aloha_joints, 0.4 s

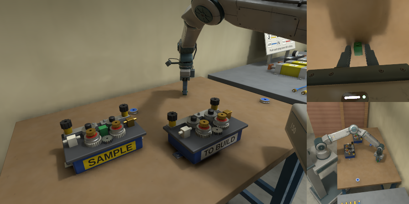R joints 21 71 -45 68 51 60 100, 529 -443 23, 0 0 -100, 18 -98 0, 31. Torso joints 556. Base. Camera 345 397 359, 36 -83 -42, -92 -38 -5
[0.366, 1.246, -0.783, 1.187, 0.882, 1.042, 1.738, 0.28, 0.556, 0.000, 0.000, 0.000]

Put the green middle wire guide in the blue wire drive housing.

[0.367, 1.247, -0.782, 1.186, 0.882, 1.043, 1.738, 0.00, 0.556, 0.000, 0.000, 0.000]
